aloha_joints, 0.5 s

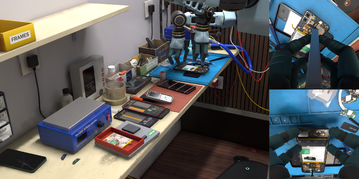R joints 44 2 -55 68 36 -94 124, 492 -8 32, 0 0 -100, 24 -97 0, 47, tips 19 -31 116, 19 32 117, -19 32 117, -19 -32 117. L joints 94 7 -118 100 -96 65 -127, 381 -19 82, 8 4 -100, -75 66 -3, 7, tips 19 13 131, 19 -10 131, -19 -5 130, -19 5 130. Torso joints 691. Base. Camera -528 1255 645, 66 -62 -42, -70 -71 -5
[1.635, 0.114, -2.054, 1.744, -1.674, 1.140, -2.212, 0.06, 0.019, 0.013, 0.131, 0.019, -0.010, 0.131, -0.019, -0.005, 0.130, -0.019, 0.005, 0.130, 0.770, 0.037, -0.954, 1.180, 0.622, -1.648, 2.160, 0.42, 0.019, -0.031, 0.116, 0.019, 0.032, 0.117, -0.019, 0.032, 0.117, -0.019, -0.032, 0.117, 0.691, 0.000, 0.000, 0.000]

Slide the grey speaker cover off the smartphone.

[1.625, 0.120, -2.050, 1.689, -1.656, 1.139, -2.265, 0.00, 0.018, -0.002, 0.125, 0.017, 0.015, 0.117, -0.019, 0.015, 0.117, -0.019, -0.015, 0.117, 0.805, 0.011, -0.944, 1.091, 0.626, -1.618, 2.120, 0.30, 0.019, -0.023, 0.110, 0.019, 0.024, 0.110, -0.019, 0.024, 0.110, -0.019, -0.024, 0.110, 0.691, 0.000, 0.000, 0.000]
